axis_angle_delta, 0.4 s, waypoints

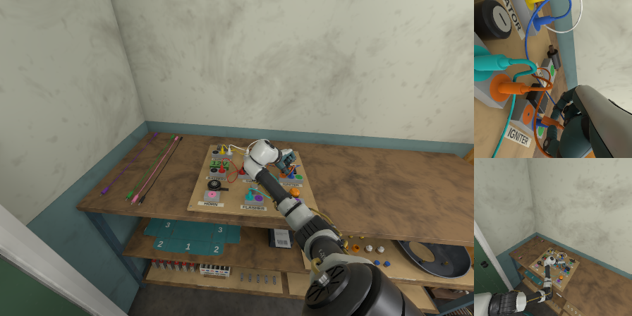R 377 -645 58, -55 -41 -73, 57 -82 4, 2, tips 17 34 106, 20 57 108, 6 45 62, -10 43 56, -22 42 51. Base. Head -41 34. Camera 90 -63 561, 59 -54 -60, -65 -76 4

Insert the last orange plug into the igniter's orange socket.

position: 0.0 -0.1 -1.4; gripper: 0.0; thumb: 0.1 0.7 -0.3; index: 0.0 -0.6 -0.4; middle: 0.0 -0.1 0.1; ring: 0.0 -0.1 0.0; little: 0.0 0.0 0.0
base: 0.0 0.0 0.0
